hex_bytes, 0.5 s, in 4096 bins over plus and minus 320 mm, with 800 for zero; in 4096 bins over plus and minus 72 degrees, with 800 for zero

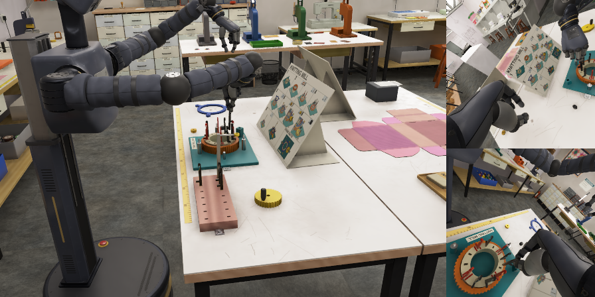R 9 472 1407, -5 100 7, -53 -8 84, 0, tips 16 37 125, 17 52 126, 7 45 65, -10 42 57, -22 41 52. L 18 312 1699, 0 100 0, -89 0 46, 5, tips 16 -32 124, 16 -61 125, 6 -44 74, -9 -40 65, -21 -39 59. Base. Camera 629, -1 41 91, 100 3 0

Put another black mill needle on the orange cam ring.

7FD7F984B7FD7FD7FFFFF800800800800800800800800800800800800800800800800800800800800800F2D800800800800800800800800800800800800800800800800800800
